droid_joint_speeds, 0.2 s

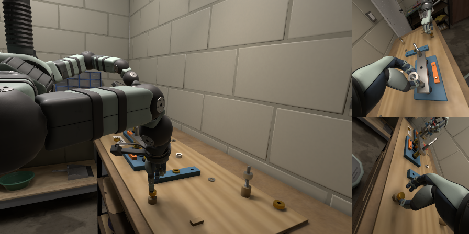R joints 147 95 35 126 60 -14 -113, 357 -297 65, 0 0 -100, 50 87 0, 32, tips 13 17 105, 20 62 106, 5 62 105, -8 34 56. L joints 116 45 70 114 40 -21 -64, 427 62 160, -25 -14 -96, -50 87 0, 20, tips 12 -23 104, 20 -54 105, 5 -57 105, -9 -36 47. Torso joints 737. Base. Camera 146 -787 353, 47 86 -19, 88 -47 6

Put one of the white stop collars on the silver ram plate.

[0.00, 0.00, 0.00, 0.00, 0.00, 0.00, 0.00, 0.60, 0.000, 0.000, 0.000, 0.000, 0.000, 0.000, 0.000, 0.000, 0.000, 0.000, 0.000, 0.000, -0.13, 0.01, -0.10, 0.02, -0.10, 0.13, -0.10, 0.94, 0.000, 0.000, 0.000, 0.000, 0.000, 0.000, 0.000, 0.000, 0.000, 0.000, 0.000, 0.000, 0.000, 0.000, 0.000, 0.00]
